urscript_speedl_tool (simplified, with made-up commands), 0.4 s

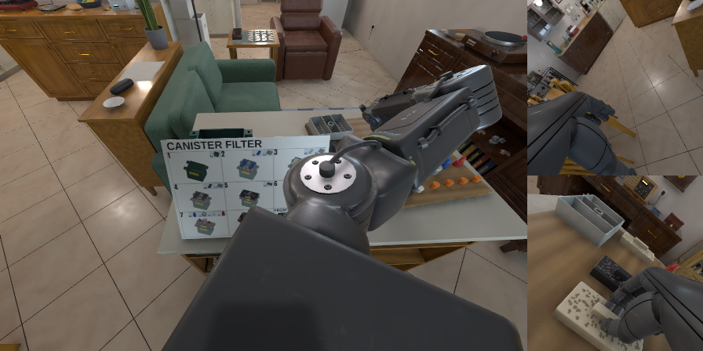R 451 529 583, -2 99 10, 98 0 17, 7, tips 13 30 104, 20 49 105, 6 49 105, -8 33 53, -18 33 48. L -523 159 -83, 0 100 0, 89 0 -45, 81, tips 13 10 103, 18 -89 104, 3 -90 105, -11 -90 102, -24 -88 86. Base. Head -63 52. Camera 1403, 0 78 62, 100 0 0

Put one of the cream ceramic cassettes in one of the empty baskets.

right: speedl(in_tool([0.031, -0.020, -0.098, 0.02, 0.02, 0.07]), a=5)
right: rq_move(255)
right: set_thumb([0.000, 0.000, 0.000])
right: set_index([0.000, 0.000, 0.000])
right: set_middle([-0.001, -0.004, -0.002])
right: set_ring([0.000, 0.000, -0.004])
right: set_little([0.001, 0.000, -0.004])
left: speedl(in_tool([-0.001, 0.000, 0.000, 0.00, 0.00, 0.00]), a=5)
left: rq_move(0)
left: set_thumb([0.000, 0.000, 0.000])
left: set_index([0.000, 0.000, 0.000])
left: set_middle([0.000, 0.000, 0.000])
left: set_ring([0.000, 0.000, 0.000])
left: set_little([0.000, 0.000, 0.000])
set_base([0.000, 0.000, 0.000])
set_head([0.00, 0.00])
